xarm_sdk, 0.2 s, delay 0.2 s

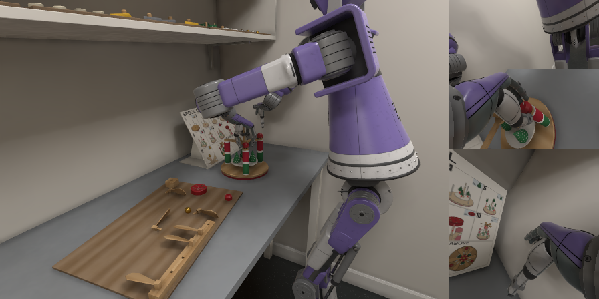R 490 -400 172, 27 -32 -91, 59 -69 42, 96, tips 15 -12 123, 21 106 124, 4 106 125, -13 107 122. L 373 -16 156, -1 -2 -100, 63 77 -2, 30, tips 16 -24 124, 24 -69 125, 6 -69 125, -10 -40 66. Base. Camera -135 899 501, 53 -78 -33, -84 -54 -4
right.set_servo_cartesian([489.9, -399.7, 171.9, 155.2, 0.2, 40.2])
right.set_gripper_position(850)
right.move_thumb(14.9, -12.1, 123.0)
right.move_index(21.1, 105.7, 124.2)
right.move_middle(4.0, 106.3, 125.3)
right.move_ring(-12.5, 106.7, 121.6)
left.set_servo_cartesian([372.7, -16.2, 155.6, -178.6, 0.2, 140.8])
left.set_gripper_position(263)
left.move_thumb(15.7, -24.4, 124.2)
left.move_index(24.0, -69.3, 125.0)
left.move_middle(6.2, -68.9, 125.3)
left.move_ring(-9.8, -40.2, 66.1)
base.move(0.0, 0.0, 0.0)

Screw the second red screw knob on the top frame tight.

right.set_servo_cartesian([489.9, -399.8, 171.9, 155.2, 0.3, 40.2])
right.move_thumb(14.9, -12.0, 123.1)
right.move_index(21.1, 105.6, 124.2)
right.move_ring(-12.6, 106.7, 121.6)
left.set_servo_cartesian([372.6, -16.3, 155.6, -178.6, 0.2, 140.7])
left.set_gripper_position(62)
left.move_thumb(15.4, -32.2, 124.3)
left.move_index(24.0, -59.3, 125.0)
left.move_middle(6.2, -62.9, 125.4)
left.move_ring(-9.8, -40.1, 65.3)
base.move(-0.1, 0.2, 0.0)
